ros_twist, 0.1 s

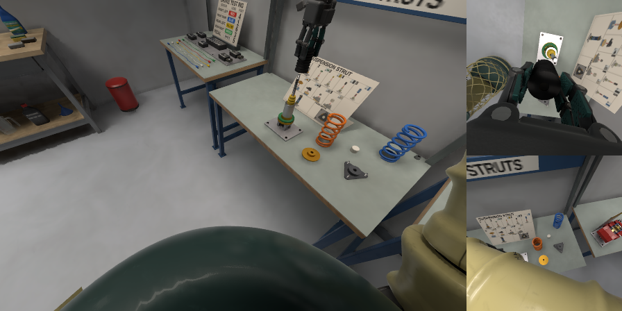R 859 -239 417, 0 -1 -100, 51 -86 0, 51. Base. Camera 126 4 660, 63 4 -77, 6 -100 0

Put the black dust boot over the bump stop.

twist: {linear: {x: 0.156, y: 0.070, z: 0.033}, angular: {x: 0.00, y: 0.03, z: 0.28}}
gripper: {position: 0.043}
cmd_vel: {linear: {x: 0.000, y: 0.000}, angular: {z: 0.00}}
